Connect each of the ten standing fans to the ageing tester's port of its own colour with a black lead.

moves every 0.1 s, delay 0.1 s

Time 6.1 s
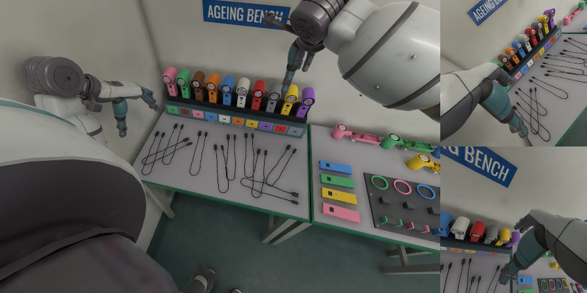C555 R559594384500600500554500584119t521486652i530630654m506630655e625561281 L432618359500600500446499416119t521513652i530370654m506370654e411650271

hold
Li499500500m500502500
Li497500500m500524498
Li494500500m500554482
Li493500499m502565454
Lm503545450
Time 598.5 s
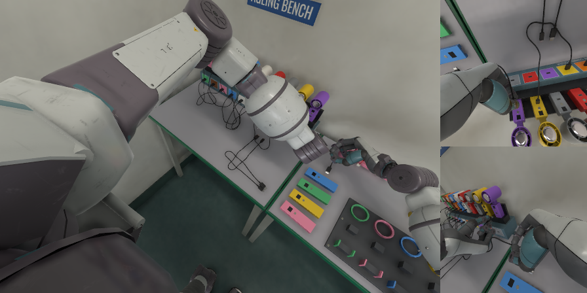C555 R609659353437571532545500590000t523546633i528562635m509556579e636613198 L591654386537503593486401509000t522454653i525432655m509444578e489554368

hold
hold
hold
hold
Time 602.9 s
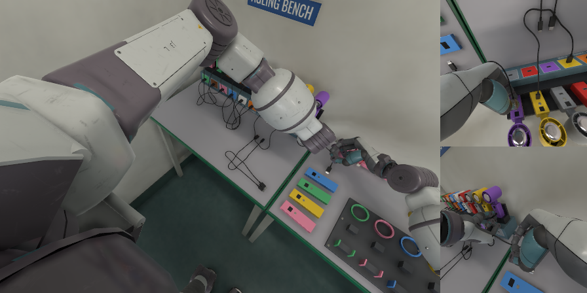C555 R609659354437571532545500590000t523546633i528562635m509556579e636613198 L596653391538508592489401513000t522453653i525433655m509444578e491553368

L502499505498500498500
L503500505505501505500e507503497
L504500504502501502500e496511500
L504499504496500495500e483512504
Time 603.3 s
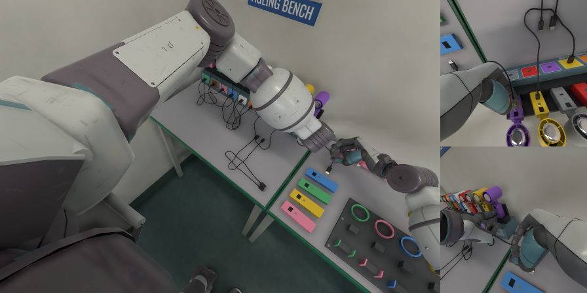C555 R609659354437571532545500590000t523546633i528562635m509556579e636613198 L596654392538508592489402514000t522453653i525433655m509444578e490555368

L502499506499500498500
L502500505505500505500
L504500504502500501500
L504499503496500495500
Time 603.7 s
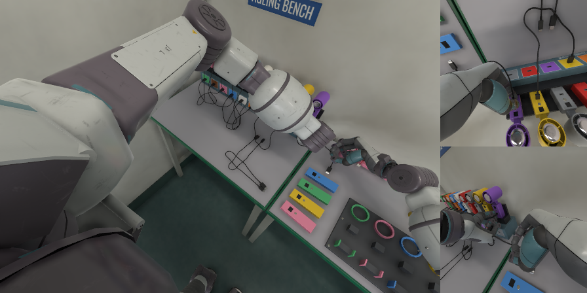C555 R609658354437571532545500590000t523546633i528562635m509556579e636613198 L596653392538508592489402513000t522453653i525433655m509444578e489556368

L502499504498500498500
L502500505504500505500
L503500504502500502500
L504499503496500495500
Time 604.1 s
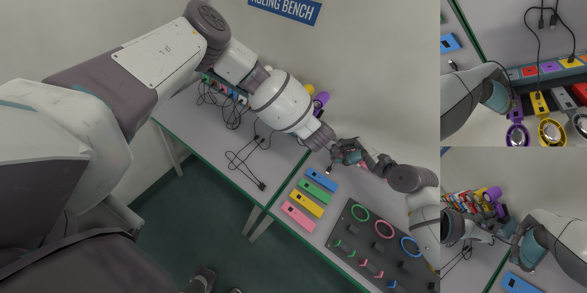C555 R609659354437571532545500590000t523546633i528562635m509556579e636613198 L596653392538508592489402513000t522453653i525433655m509444578e489557368

L503499504499500498500
L502500505504500504500
L503500504502500501500
L503499504496500495500
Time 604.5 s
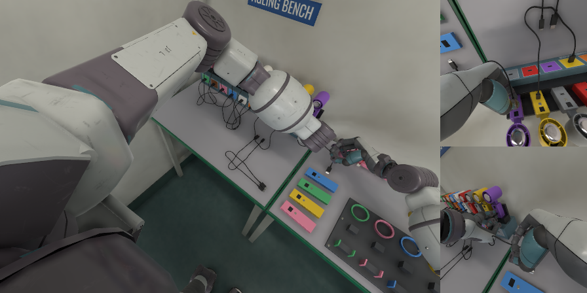C555 R609659354437571532545500590000t523546633i528562635m509556579e636613198 L596654392538508592488402513000t523453653i525433655m509444578e489557368

L503499505499500499500e500496501
L503500505504500505500e513494496
L504500505502500502500
L504499505496500495500
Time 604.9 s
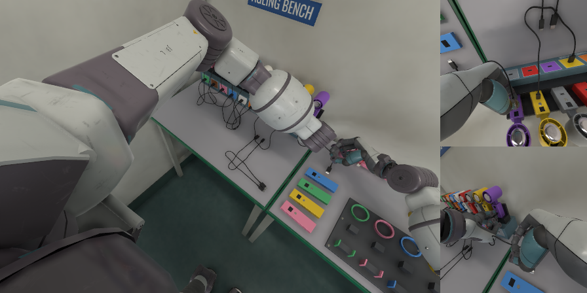C555 R609658354437571532545500590000t523546633i528562635m509556579e636613199 L597654392538508592489402513000t523453653i525433655m509444578e490556368

L503499505499500498500
L503500506504500504500t504468486
L504500506501500501500
L504499506496500495500
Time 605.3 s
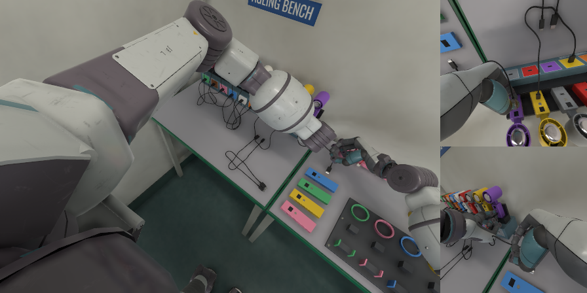C555 R610659354437571532545500590000t523546633i528562635m509556579e636613198 L597654392538508592489401513000t523453653i525433655m509444578e490557368

L504499506499500499500
L504500506505501505500
L505500506502501501500
L505499506495500494500
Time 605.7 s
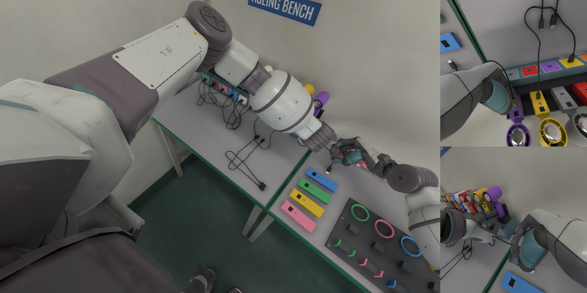C555 R609659354437571532545500590000t523546633i528562635m509556579e636613199 L597654392538508592489402513000t523454653i525433655m509444578e489557368

L504498506496500496500t503467486
L504499506501500501500e506495499
L505500506503500503500
hold
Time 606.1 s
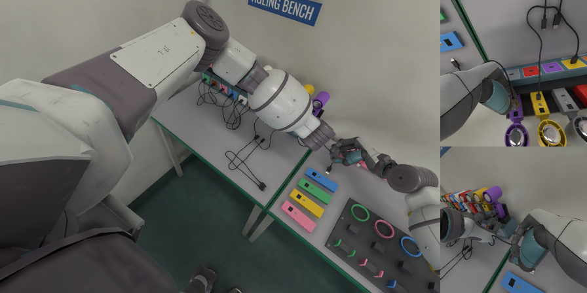C555 R609659354437571532545500590000t523546633i528562635m509556579e636613198 L597654392538509592487402515000t522453653i525433655m509444578e489556368

hold
hold
L503499504
L502500503
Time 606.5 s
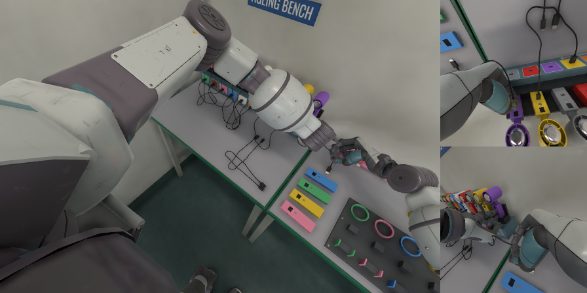C555 R610658354437571532545500590000t523546633i528562635m509556579e636613198 L597654392538509592487402515000t522453653i525433655m509444578e489556368

L501500501
L499500499
L498500498
L498500498
